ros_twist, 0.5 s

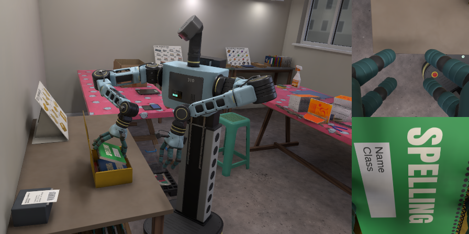R 449 -189 111, 34 -25 -91, 75 -52 42, 112, tips 18 -71 127, 19 72 127, -19 72 127, -19 -71 127. L 442 136 160, 21 -15 -97, -57 -82 0, 30, tips 19 23 131, 19 -23 131, -19 -24 131, -19 23 131. Base. Camera 1297 702 729, -80 -50 -34, -55 83 6

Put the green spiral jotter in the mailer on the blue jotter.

right_twist: {linear: {x: -0.002, y: -0.001, z: -0.073}, angular: {x: 0.07, y: 0.10, z: 0.00}}
right_gripper: {position: 0.111}
right_thumb: {thumb_x: 0.000, thumb_y: 0.000, thumb_z: 0.000}
right_index: {index_x: 0.000, index_y: 0.000, index_z: 0.000}
right_middle: {middle_x: 0.000, middle_y: 0.000, middle_z: 0.000}
right_ring: {ring_x: 0.000, ring_y: 0.000, ring_z: 0.000}
left_twist: {linear: {x: -0.001, y: 0.000, z: 0.000}, angular: {x: 0.00, y: 0.00, z: 0.00}}
left_gripper: {position: 0.030}
left_thumb: {thumb_x: 0.000, thumb_y: 0.000, thumb_z: 0.000}
left_index: {index_x: 0.000, index_y: 0.000, index_z: 0.000}
left_middle: {middle_x: 0.000, middle_y: 0.000, middle_z: 0.000}
left_ring: {ring_x: 0.000, ring_y: 0.000, ring_z: 0.000}
cmd_vel: {linear: {x: 0.000, y: 0.000}, angular: {z: 0.000}}
